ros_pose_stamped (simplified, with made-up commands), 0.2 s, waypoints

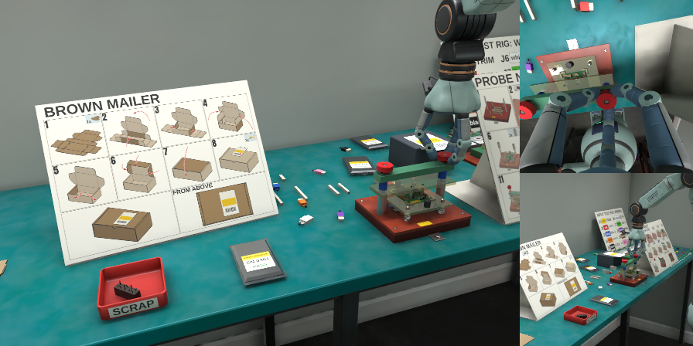R 382 -62 127, 0 0 -100, -62 -78 0, 23, tips 0 -19 146, 18 5 146, -16 14 147. Base. Camera -232 486 424, 89 -24 -39, -28 -96 -5
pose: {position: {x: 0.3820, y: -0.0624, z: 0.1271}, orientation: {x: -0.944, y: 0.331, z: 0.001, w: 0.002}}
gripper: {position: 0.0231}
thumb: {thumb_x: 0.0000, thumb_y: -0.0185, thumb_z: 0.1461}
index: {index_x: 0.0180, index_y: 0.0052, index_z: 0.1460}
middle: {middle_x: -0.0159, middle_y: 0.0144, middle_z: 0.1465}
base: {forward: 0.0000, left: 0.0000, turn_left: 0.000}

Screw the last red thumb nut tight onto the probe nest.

pose: {position: {x: 0.3811, y: -0.0621, z: 0.1325}, orientation: {x: -0.944, y: 0.331, z: 0.000, w: 0.002}}
gripper: {position: 0.0309}
thumb: {thumb_x: 0.0000, thumb_y: -0.0250, thumb_z: 0.1461}
index: {index_x: 0.0229, index_y: 0.0098, index_z: 0.1460}
middle: {middle_x: -0.0214, middle_y: 0.0158, middle_z: 0.1465}
